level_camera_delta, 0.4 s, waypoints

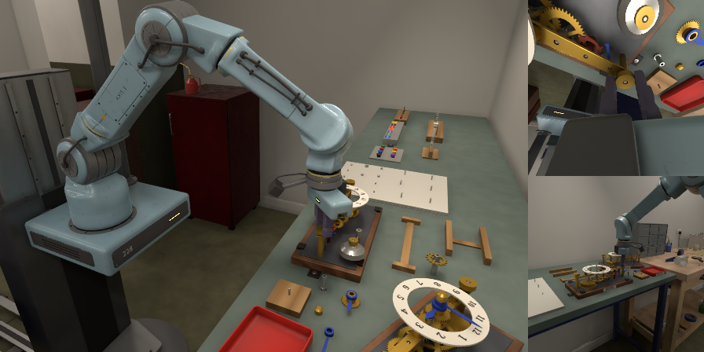R 114 369 587, 1 100 -1, 31 -1 -95, 23. Base. Camera 461, 0 41 91, 100 0 0

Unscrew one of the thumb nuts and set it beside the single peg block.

R491502493500398502477 B500500500
